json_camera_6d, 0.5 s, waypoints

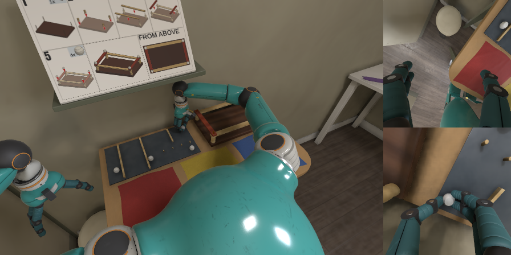R -46 -5 1012, 2 71 71, -59 58 -57, 11, tips 0 -14 145, 12 15 146, -12 14 146. L -360 228 550, 3 72 70, 60 -57 56, 126, tips 0 75 145, 12 -74 147, -12 -74 147. Base. Camera 719, -3 -72 -69
{"right": {"position": [-0.046, -0.005, 1.012], "rotation": [0.810, 0.404, -0.425, -0.587, 0.580, -0.565], "gripper": 0.011, "thumb": [0.000, -0.014, 0.145], "index": [0.012, 0.015, 0.146], "middle": [-0.012, 0.014, 0.146]}, "left": {"position": [-0.360, 0.228, 0.550], "rotation": [-0.800, -0.401, 0.447, 0.599, -0.572, 0.560], "gripper": 0.126, "thumb": [0.000, 0.075, 0.145], "index": [0.012, -0.074, 0.147], "middle": [-0.012, -0.074, 0.147]}, "base": [0.000, 0.000, 0.000]}

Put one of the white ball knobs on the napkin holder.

{"right": {"position": [-0.046, -0.014, 1.003], "rotation": [0.810, 0.405, -0.425, -0.586, 0.580, -0.565], "gripper": 0.000, "thumb": [0.000, -0.007, 0.142], "index": [0.012, 0.010, 0.145], "middle": [-0.012, 0.008, 0.144]}, "left": {"position": [-0.360, 0.228, 0.550], "rotation": [-0.800, -0.401, 0.447, 0.599, -0.572, 0.560], "gripper": 0.126, "thumb": [0.000, 0.075, 0.145], "index": [0.012, -0.074, 0.147], "middle": [-0.012, -0.074, 0.147]}, "base": [0.000, 0.000, 0.000]}
